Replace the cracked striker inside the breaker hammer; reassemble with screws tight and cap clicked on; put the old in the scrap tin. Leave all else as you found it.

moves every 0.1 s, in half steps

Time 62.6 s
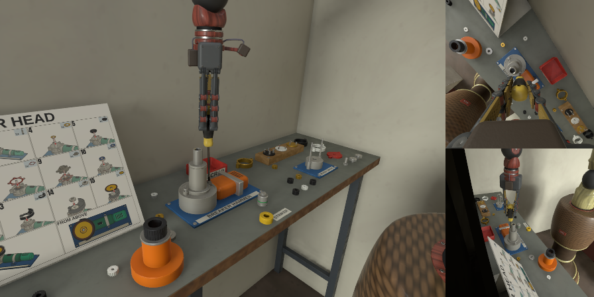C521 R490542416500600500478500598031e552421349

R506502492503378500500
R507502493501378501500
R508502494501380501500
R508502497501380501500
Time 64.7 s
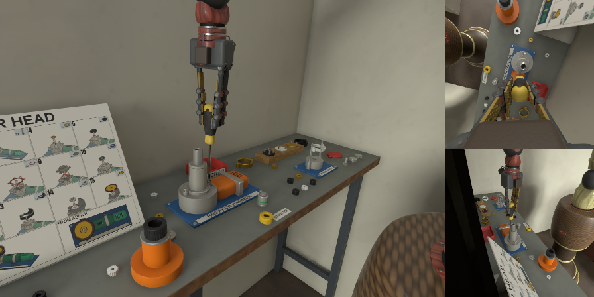C521 R491540416500600500419500558031e554420347

R500496500500628500500
R500496500500628500500
R500498500500628500500
R500496500499628501500
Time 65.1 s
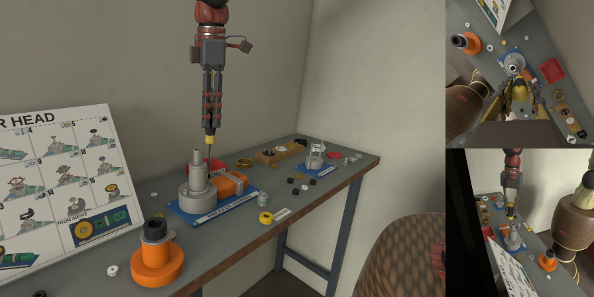C521 R491540416500600501493499600031e553420347

R500496500499628501500
R501496501500628500500
R503496500499628499500
R503498500500628500500
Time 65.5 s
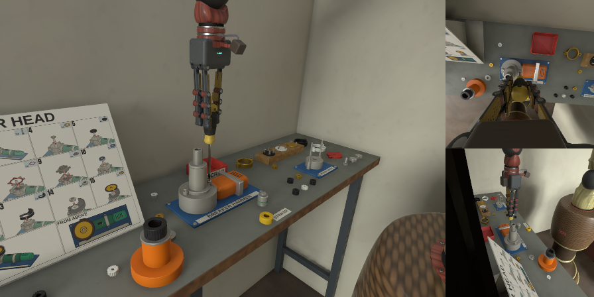C521 R491540416500600500573500568031e553420348

R503496500500630500500
R506496500500630500500
R504496499499628501500
R504496499499628501500
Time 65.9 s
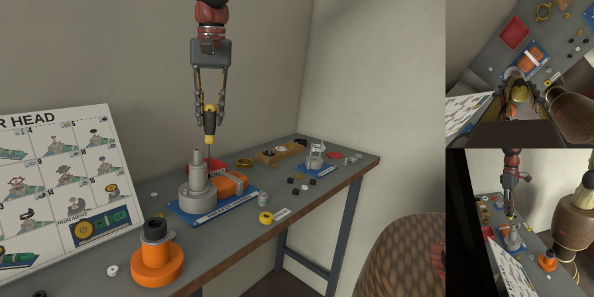C521 R491540417500600500599500486031e553420348

R504496499500628500500
R504496499500628500500
R503498497500628500500
R503496497500628500500
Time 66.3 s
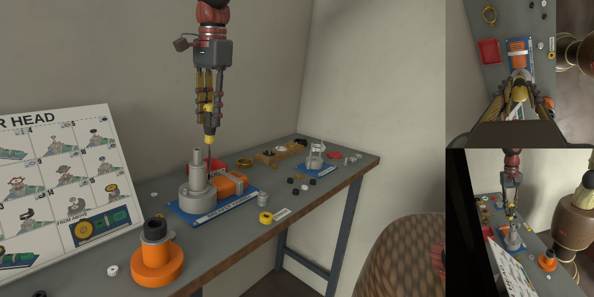C521 R492540416499600500561500421031e554420348

R503498497500620500500
R503506497500580500500
R503514497500526500500
R503512500500456500500
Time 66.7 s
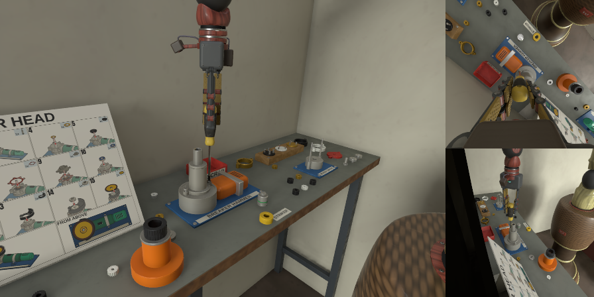C521 R492542416500600500498500400031e553421348

R501504501500404500500
R500502500500378500500
R500502500501372501500
R500502500501370501500
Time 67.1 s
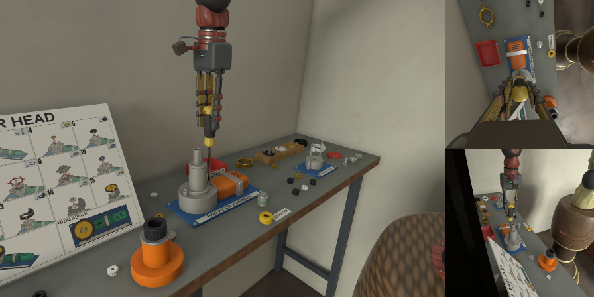C521 R492542417500600500557500418031e553421348

R500502500501370501500
R499502499501370501500
R500502497501368501500
R500502497501368501500
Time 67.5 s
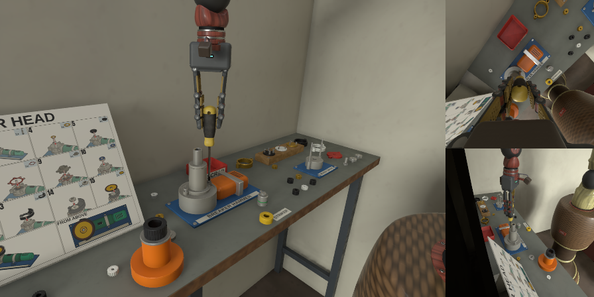C521 R491542417500600500600500503031e553421349

R501502496501370501500
R501502496501370501500
R503502497501370501500
R503502497501370501500
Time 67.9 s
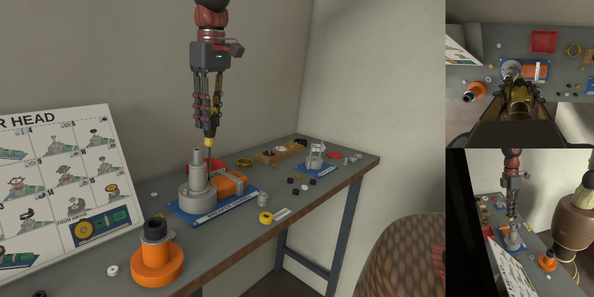C521 R491542416500600500561500580031e553421348

R503502497503370500500
R503502497503368500500
R503502497503368500500
R503502497501370501500
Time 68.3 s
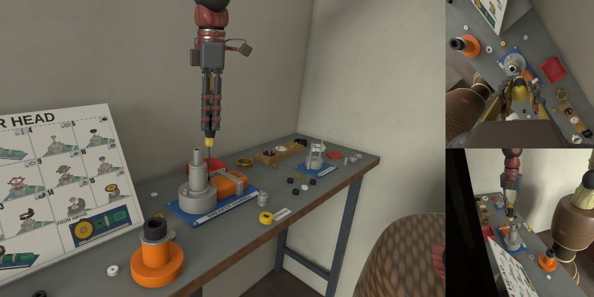C521 R491542416500600500476500597031e553421348

R504502499501370501500
R504502499501370501500
R504502499503370500500
R504502499503370500500
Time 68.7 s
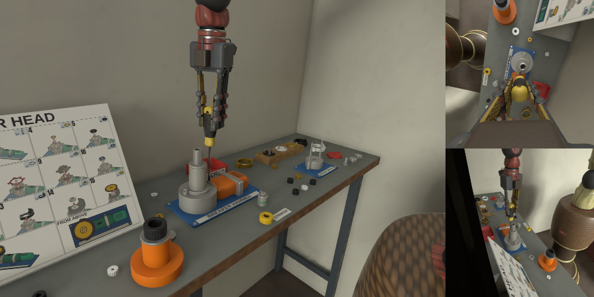C521 R491542416500600499410500543031e553421348

R504502499501376501500
R503502500501418501500
R503502500501464501500
hold
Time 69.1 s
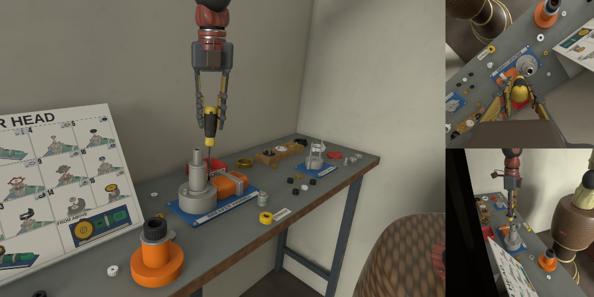C521 R492542416500600500401500488031e553421348

hold
R503494497
R503484497501508501500
R501484499501548501500
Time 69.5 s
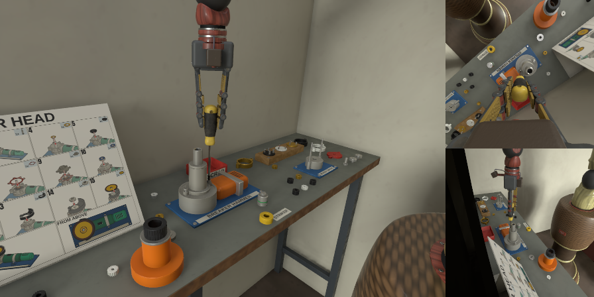C521 R492541416500600500401500488031e554420347

R500488497500594500500
R500496497499622499500
R499496499500628500500
R499496499500628500500
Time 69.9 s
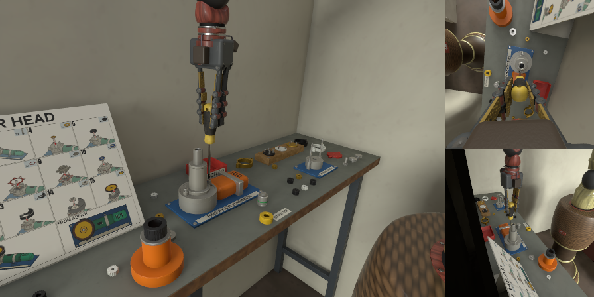C521 R491540416500600500426499567031e554420347

R500496497500628500500
R501496499500628500500
R500496500500628500500
R501496501500628500500
